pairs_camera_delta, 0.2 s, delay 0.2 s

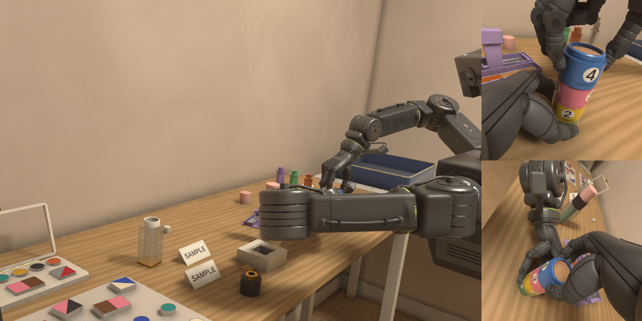R 258 88 1255, -9 97 23, -84 5 -54, 35, tips 13 16 104, 20 64 105, 5 63 105, -9 34 53, -18 33 48. L 250 169 1271, 54 54 65, 65 23 -73, 35, tips 13 -16 104, 20 -62 105, 6 -63 105, -9 -36 47, -18 -35 43. Base. Camera 432, 10 -97 -21

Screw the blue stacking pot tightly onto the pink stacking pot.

R: position x=+0 y=+0 z=+0 rotation rx=-5.8 ry=+55.8 rz=+12.6 grip=-15 thumb thumb_x=+3 thumb_y=+33 thumb_z=-12 index index_x=-2 index_y=-17 index_z=-4 middle middle_x=+0 middle_y=-15 middle_z=-5 ring ring_x=+0 ring_y=+0 ring_z=-3 little little_x=+0 little_y=+0 little_z=-3 | L: position x=+0 y=+2 z=+0 rotation rx=-0.1 ry=-0.1 rz=+0.0 grip=-15 thumb thumb_x=+2 thumb_y=-33 thumb_z=-11 index index_x=-2 index_y=+18 index_z=-5 middle middle_x=-1 middle_y=+18 middle_z=-6 ring ring_x=+0 ring_y=+1 ring_z=+0 little little_x=+0 little_y=+0 little_z=+0 | base forward=+0 left=+0 turn_left=+0.0
